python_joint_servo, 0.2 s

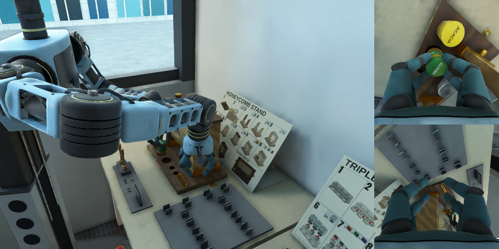R joints 96 52 -110 101 -83 66 52, 485 -198 221, 2 18 -98, -99 11 0, 27, tips 18 -22 131, 19 22 131, -19 22 131, -19 -22 132. L joints 9 34 -38 114 -156 94 92, 393 180 79, 15 5 -99, 66 74 14, 18, tips 19 17 130, 19 -18 130, -19 -18 130, -19 18 130. Torso joints 802. Base. Camera 360 -822 717, 13 87 -48, 99 -15 0
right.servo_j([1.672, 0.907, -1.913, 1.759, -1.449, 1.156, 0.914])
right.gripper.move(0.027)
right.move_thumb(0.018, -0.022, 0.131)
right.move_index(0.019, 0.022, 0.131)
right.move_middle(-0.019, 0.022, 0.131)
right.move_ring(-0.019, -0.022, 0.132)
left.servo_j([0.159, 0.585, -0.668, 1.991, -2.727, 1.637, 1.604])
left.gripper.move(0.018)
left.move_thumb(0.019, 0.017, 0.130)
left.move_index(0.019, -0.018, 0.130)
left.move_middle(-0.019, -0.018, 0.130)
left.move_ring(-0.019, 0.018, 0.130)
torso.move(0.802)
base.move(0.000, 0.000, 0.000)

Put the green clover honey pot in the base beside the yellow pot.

right.move_ring(-0.019, -0.022, 0.131)
left.servo_j([0.156, 0.586, -0.648, 1.982, -2.694, 1.634, 1.606])
left.gripper.move(0.004)
left.move_thumb(0.018, 0.005, 0.125)
left.move_index(0.019, 0.003, 0.121)
left.move_middle(-0.019, 0.003, 0.121)
left.move_ring(-0.019, -0.003, 0.121)
